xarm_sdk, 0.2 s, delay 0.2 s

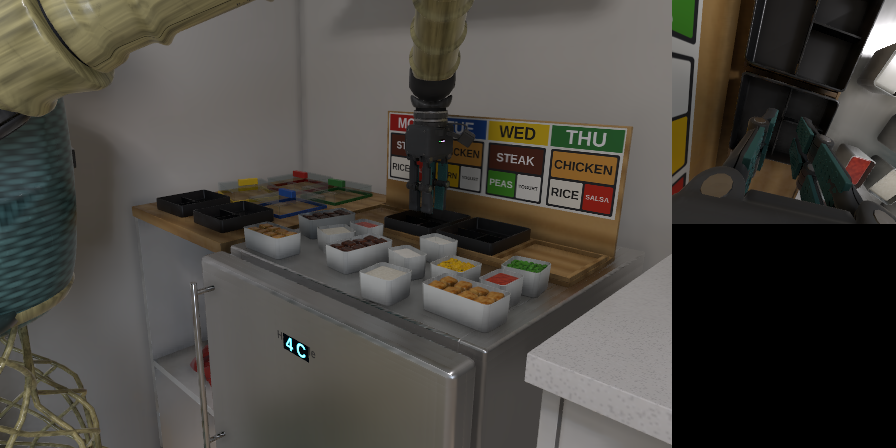R 794 -168 68, 1 0 -100, -99 -15 -1, 28. Base. Camera 76 -925 315, 53 80 -27, 83 -56 -1
arm.set_servo_cartesian([794.0, -168.4, 68.4, -179.6, 0.0, -81.1])
arm.set_gripper_position(213)
base.move(0.0, 0.0, 0.0)

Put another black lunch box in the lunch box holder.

arm.set_servo_cartesian([736.2, -107.4, 87.7, -179.6, -0.1, -81.1])
base.move(0.1, 0.0, 0.0)
